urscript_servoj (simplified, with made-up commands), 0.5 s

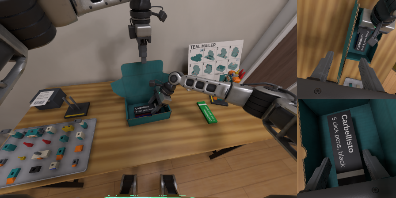R joints 67 27 -85 80 99 -62 -59, 463 -19 812, -13 52 -85, 97 23 -1, 62. L joints 108 5 -97 53 107 -97 -29, 540 27 1064, 1 0 -100, -97 -23 -1, 50. Torso joints 390. Base. Head 0 48. Camera 119 0 1261, 67 0 -74, 0 -100 0
right: servoj([1.1768, 0.4775, -1.4838, 1.3915, 1.7270, -1.0885, -1.0324])
right: rq_move(111)
left: servoj([1.8854, 0.0794, -1.6902, 0.9230, 1.8690, -1.6849, -0.5009])
left: rq_move(139)
set_torso([0.390])
set_base([0.000, 0.000, 0.0000])
set_head([0.0016, 0.8384])

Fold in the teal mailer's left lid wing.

right: servoj([1.2867, 0.6008, -1.4936, 1.7530, 1.5465, -0.9590, -0.4618])
left: servoj([1.8079, 0.1061, -1.7060, 0.9866, 1.8198, -1.6116, -0.4733])
left: rq_move(231)
set_torso([0.391])
set_base([0.000, 0.000, -0.0002])
